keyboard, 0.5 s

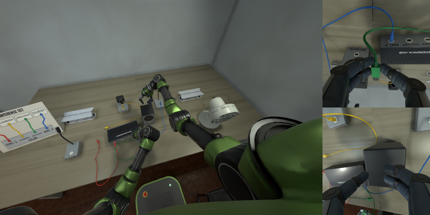R -132 680 600, -24 97 -7, 94 25 25, 26, tips 0 -22 146, 12 21 146, -12 21 146. L -156 741 366, -14 83 54, -97 -1 -24, 9, tips 0 14 145, 12 -11 146, -12 -14 147. Base. Camera 1660, 0 78 63, 100 0 0

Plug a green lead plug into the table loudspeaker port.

L> x9
